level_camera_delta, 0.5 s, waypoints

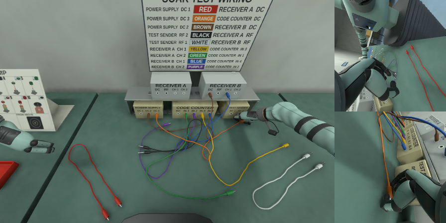R 402 552 434, 15 94 30, -89 0 45, 13, tips 14 21 91, 14 58 92, 5 37 62. L -352 352 182, 12 94 32, -94 0 34, 8, tips 15 -25 90, 14 -55 92, 5 -36 62. Base. Head 0 39. Camera 553, 0 73 68, 100 0 0

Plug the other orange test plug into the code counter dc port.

R501503500500500500500t500501500i500499500m500500500 L500500500500500500501t500500500i500500500m500499500 B500500500
